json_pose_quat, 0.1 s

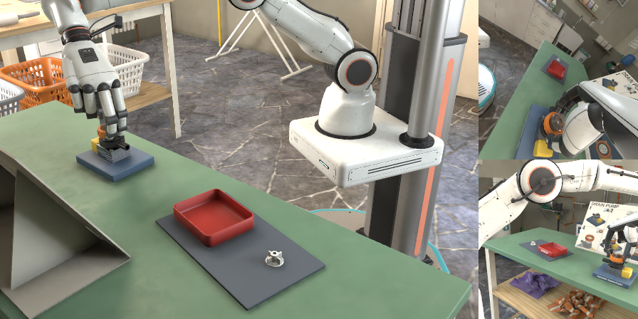R 701 0 881, 0 0 -100, -17 99 0, 50, tips 22 31 176, 34 102 178, 9 101 178, -14 61 80, -31 59 72. Camera 798 1101 1355, -31 -82 -47, -93 36 -2
{"arm": {"position": [0.701, 0.000, 0.881], "rotation": [0.002, -0.083, 0.997, 0.001], "gripper": 0.050, "thumb": [0.022, 0.031, 0.176], "index": [0.034, 0.102, 0.178], "middle": [0.009, 0.101, 0.178], "ring": [-0.014, 0.061, 0.080], "little": [-0.031, 0.059, 0.072]}}

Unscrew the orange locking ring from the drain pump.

{"arm": {"rotation": [0.000, -0.083, 0.997, 0.001], "gripper": 0.035, "thumb": [0.022, 0.040, 0.175], "index": [0.034, 0.097, 0.177], "middle": [0.009, 0.096, 0.177], "ring": [-0.014, 0.062, 0.079]}}
